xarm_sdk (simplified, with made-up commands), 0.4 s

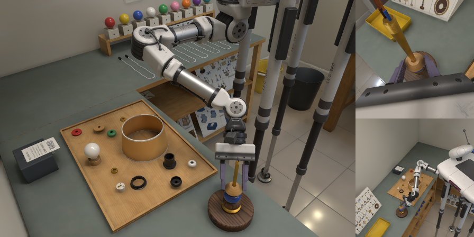R 366 532 117, 16 69 -70, 97 -23 0, 49. Base. Camera 580 1016 762, -10 -78 -61, -99 14 -3
arm.set_servo_cartesian([365.6, 531.9, 116.9, -179.9, -45.5, 76.5])
arm.set_gripper_position(376)
base.move(0.0, 0.0, 0.0)

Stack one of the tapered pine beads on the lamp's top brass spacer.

arm.set_servo_cartesian([365.7, 532.1, 117.1, -179.9, -45.5, 76.5])
arm.set_gripper_position(454)
base.move(-0.2, 0.1, 0.0)
